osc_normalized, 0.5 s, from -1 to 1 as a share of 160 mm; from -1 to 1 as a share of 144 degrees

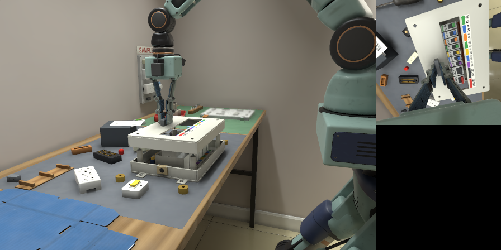R 529 -42 915, 0 1 -100, -100 0 0, 13. Base. Camera 157 722 1093, 35 -91 -23, -93 -36 -2

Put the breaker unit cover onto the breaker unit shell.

[-0.009, -0.003, -0.127, 0.000, 0.000, 0.000, 1.00, 0.000, 0.000, 0.000]
